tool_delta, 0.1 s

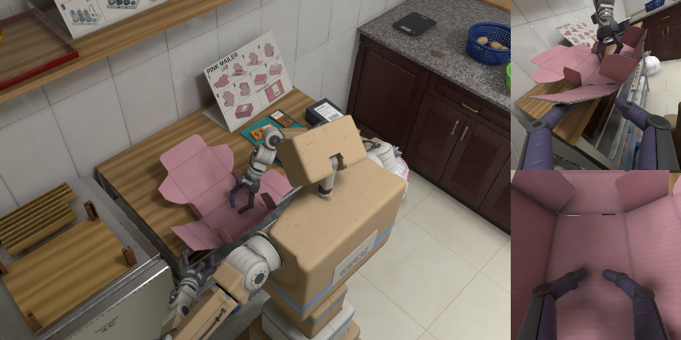R -69 1467 1119, -43 80 -42, -67 2 74, 22, tips 0 -21 145, 0 18 145. L -182 1428 891, 17 28 95, 88 39 -27, 57, tips 0 37 146, 0 -36 147. Base. Camera 1484, 0 75 67, 100 0 0

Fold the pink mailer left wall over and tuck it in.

R495498507500499500506t500498501i500504502 L513492506489501527501t500500500i500499500 B500500500
